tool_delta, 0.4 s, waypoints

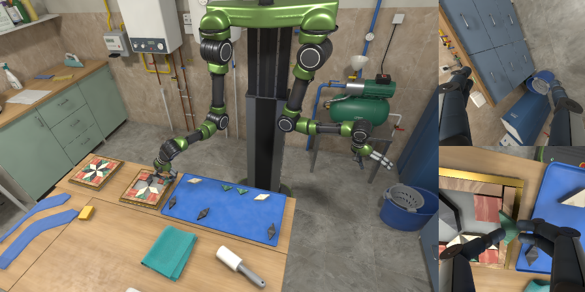R -368 971 886, 1 100 -1, 100 -1 -8, 16, tips 0 -18 129, 12 15 130, -12 16 130. L 687 922 848, 59 71 -38, -39 66 64, 126, tips 0 75 145, 12 -74 147, -12 -74 147. Base. Camera 1874, -6 65 76, 100 9 0

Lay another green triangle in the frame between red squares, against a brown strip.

R497374500501500519485t500506497i500495497m500494497 L500500500 B500500500
